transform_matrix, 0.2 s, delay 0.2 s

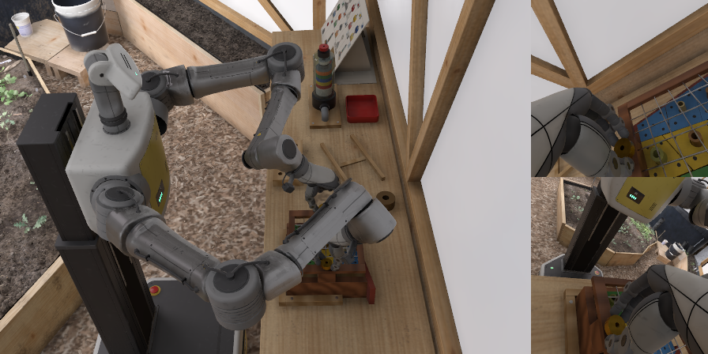R 565 -234 139, 0 0 -100, -78 63 0, 24, tips 15 31 135, 25 71 135, 7 71 135, -11 43 71. L 565 -48 140, 0 0 -100, -98 -20 0, 24, tips 15 -31 134, 26 -72 135, 7 -71 135, -11 -43 71. Base. Camera 517 -1117 1268, -7 73 -69, 100 3 -7
right matrix: -0.630 -0.776 -0.003 0.565 -0.776 0.630 0.002 -0.234 0.001 0.003 -1.000 0.139; gripper: 0.024; thumb: 0.015 0.031 0.135; index: 0.025 0.071 0.135; middle: 0.007 0.071 0.135; ring: -0.011 0.043 0.071
left matrix: 0.198 -0.980 0.001 0.565 -0.980 -0.198 -0.001 -0.048 0.001 -0.001 -1.000 0.140; gripper: 0.024; thumb: 0.015 -0.031 0.134; index: 0.026 -0.072 0.135; middle: 0.007 -0.071 0.135; ring: -0.011 -0.043 0.071
base: 0.000 0.000 0.000

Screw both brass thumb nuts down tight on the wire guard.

right matrix: -0.686 -0.727 -0.004 0.566 -0.727 0.686 0.004 -0.234 0.000 0.005 -1.000 0.139; gripper: 0.005; thumb: 0.016 0.045 0.131; index: 0.024 0.064 0.134; middle: 0.006 0.065 0.133; ring: -0.011 0.043 0.068
left matrix: 0.126 -0.992 0.001 0.565 -0.992 -0.126 0.001 -0.046 -0.001 -0.001 -1.000 0.140; gripper: 0.018; thumb: 0.015 -0.036 0.134; index: 0.025 -0.071 0.135; middle: 0.007 -0.067 0.135
